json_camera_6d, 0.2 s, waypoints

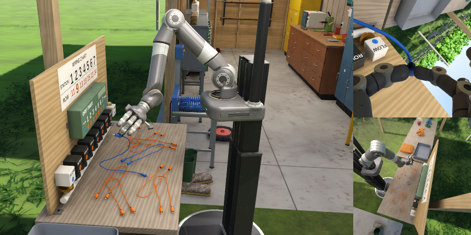R -261 79 1616, -51 67 -54, 40 -37 -84, 6, tips 0 -16 159, 30 94 177, 0 13 161, -30 95 176. Base. Camera 1005, 3 -93 -38
{"arm": {"position": [-0.261, 0.079, 1.616], "rotation": [0.759, 0.646, 0.079, 0.401, -0.368, -0.839], "gripper": 0.006, "thumb": [0.000, -0.016, 0.159], "index": [0.030, 0.094, 0.177], "middle": [0.000, 0.013, 0.161], "ring": [-0.030, 0.095, 0.176]}, "base": [0.000, 0.000, 0.000]}

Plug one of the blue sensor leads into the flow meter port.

{"arm": {"position": [-0.274, 0.141, 1.606], "rotation": [0.766, 0.643, 0.025, 0.293, -0.314, -0.903], "gripper": 0.000, "thumb": [0.000, 0.006, 0.143], "index": [0.030, 0.093, 0.177], "middle": [0.000, -0.022, 0.133], "ring": [-0.030, 0.094, 0.177]}, "base": [0.000, 0.000, 0.000]}
